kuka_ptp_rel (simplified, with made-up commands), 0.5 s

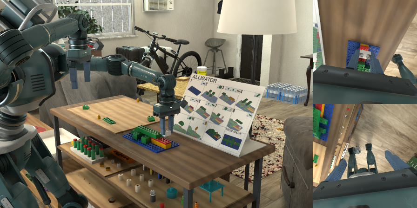R joints 124 39 -89 115 -56 98 -101, 331 -120 327, 0 0 -100, 0 -100 0, 110. L joints 89 5 -100 41 -83 83 -5, 612 76 83, 0 0 -100, -65 -76 0, 30. Torso joints 384. Base. Camera 825 -1292 590, -18 95 -27, 98 18 -1

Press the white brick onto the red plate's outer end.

L: PTP_REL {A1 -1.58, A2 -0.51, A3 -0.33, A4 -1.48, A5 -0.47, A6 -1.32, A7 -0.87}
L: GRIP(0.5)
